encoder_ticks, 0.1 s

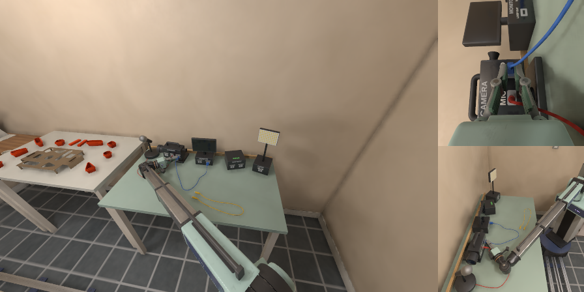R joints -11 76 285 250 -88 -101 14, 998 -48 68, -1 -100 0, 0 0 -100, 12. Torso joints 611. Base. Camera 31 125 819, 71 -41 -57, -50 -86 0
1926,2917,285,250,1052,899,2204,12,611,0,0,2048

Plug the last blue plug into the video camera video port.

1925,2917,285,250,1052,899,2204,24,611,0,0,2048
